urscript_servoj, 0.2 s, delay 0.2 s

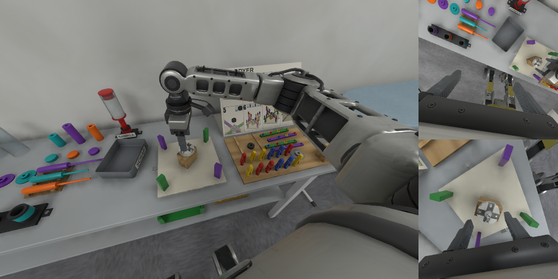R joints 81 29 -80 94 83 -96 0, 459 -96 135, 0 0 -100, -90 43 0, 66. L joints 142 36 -116 79 -52 106 -142, 437 230 425, 0 0 -100, 0 -100 0, 110. Torso joints 379. Base. Head -24 45. Camera 114 -33 474, 65 -29 -71, -41 -91 0
servoj([1.4160, 0.4996, -1.3954, 1.6478, 1.4431, -1.6764, 0.0021]) # right
rq_move(102) # right
servoj([2.4787, 0.6363, -2.0290, 1.3715, -0.9086, 1.8450, -2.4835]) # left
rq_move(0) # left
set_torso([0.379])
set_base([0.000, 0.000, 0.0000])
set_head([-0.4192, 0.7846])

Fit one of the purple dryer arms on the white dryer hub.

servoj([1.4247, 0.6971, -1.3632, 1.7550, 1.4778, -1.7000, -0.1429]) # right
rq_move(194) # right
servoj([2.4771, 0.6410, -2.0304, 1.3792, -0.9105, 1.8396, -2.4813]) # left
set_torso([0.380])
set_base([0.000, 0.000, -0.0002])
